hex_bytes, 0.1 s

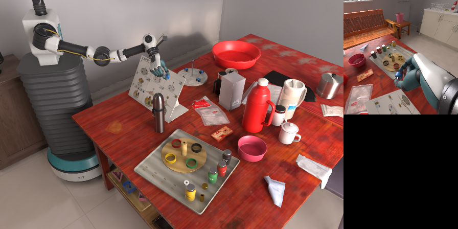R -28 799 1299, 58 80 -15, -26 0 -97, 16, tips 16 25 124, 15 67 125, 7 44 65, -10 42 58, -22 41 52. Base. Camera 1124, 0 64 77, 100 0 0

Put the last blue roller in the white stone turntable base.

800800800800800800FC58008008008008008008008008008008008008008008008FB8E67D1
